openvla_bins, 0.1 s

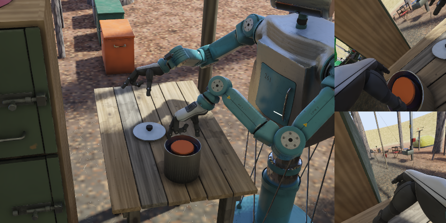R -125 -87 1636, -39 88 -26, -88 -27 40, 72, tips 15 -12 123, 15 106 124, 6 44 78. L 56 82 1433, -7 85 53, 97 -7 24, 62, tips 15 5 125, 15 -99 126, 6 -44 74. Base. Camera 992, 2 -85 -53

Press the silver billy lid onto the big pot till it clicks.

130 131 130 128 128 128 177 128 131 129 128 125 129 128 128 128 130 129 126 130 125 128 164 128 128 128 128 128 128 128 128 128 128 128 128
